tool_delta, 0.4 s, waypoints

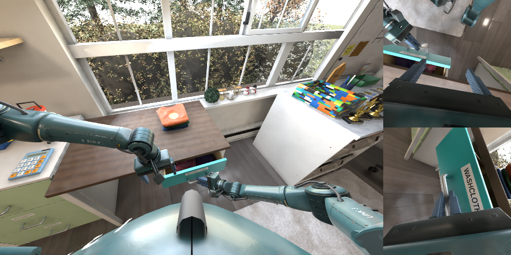R 40 695 315, -78 44 43, -17 -83 54, 12. L -120 475 235, 8 100 2, -95 8 -29, 97. Base. Head 0 43. Camera 1379, 0 68 73, 100 0 0

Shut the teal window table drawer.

R479522527498499502488 L486557489494500500508 B500500500
